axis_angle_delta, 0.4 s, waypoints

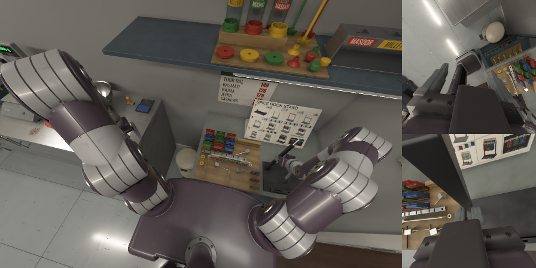R 444 -347 169, 59 14 -80, 4 -99 -14, 16. L 254 421 392, 0 1 -100, 76 -65 0, 94. Base. Camera 9 16 979, 52 13 -85, 24 -97 0

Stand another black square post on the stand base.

right position: 0.0 -0.3 -0.7; rotation: 0.30 -0.95 -0.02 0.4; gripper: 0.1
left position: 0.0 0.0 0.0
base: 0.0 0.0 0.0
